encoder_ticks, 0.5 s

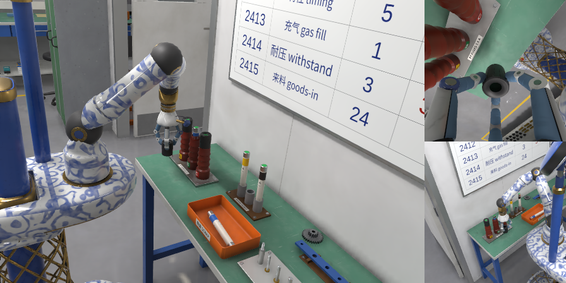R joints 29 45 69 121 -55 55 -111, 412 161 152, 1 0 -100, -100 -5 -1, 40, tips 0 -27 145, 25 14 146, -24 15 146. Torso joints 582. Base. Camera -131 -1100 835, 46 77 -43, 87 -48 8
2380,2561,2838,3420,1427,2675,780,40,0,-27,145,25,14,146,-24,15,146,582,0,0,2048

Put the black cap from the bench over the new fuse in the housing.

2453,2513,2992,3278,1554,2870,560,25,0,-1,132,-9,-5,124,9,-5,125,582,0,0,2048
